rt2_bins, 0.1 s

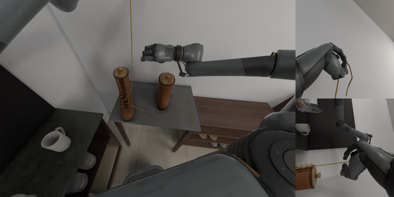R 558 -124 397, 66 65 -38, -42 74 53, 4, tips 17 32 108, 25 61 109, 6 44 75, -13 40 67. L 580 -108 681, -4 -98 -17, -55 17 -82, 0, tips 17 -40 108, 24 -50 109, 6 -45 65, -13 -42 58. Base. Camera 124 -21 631, 62 -17 -76, -27 -96 0

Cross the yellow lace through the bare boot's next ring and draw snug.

0 128 128 128 128 128 128 244 128 128 128 128 128 128 128 128 128 128 128 128 127 127 131 129 127 127 255 128 128 128 128 128 128 128 128 128 128 128 128 128 128 128
